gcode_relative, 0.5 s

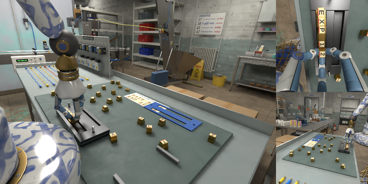R 286 232 69, 5 15 -99, 88 -48 -3, 15, tips 0 -16 146, 15 9 146, -12 7 145. Base. Camera 153 -268 346, 61 71 -35, 77 -64 4

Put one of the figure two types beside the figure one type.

G91 G1 X-0.4 Y1.6 Z-17.1 A0.0 B0.0 C0.0 S0.4
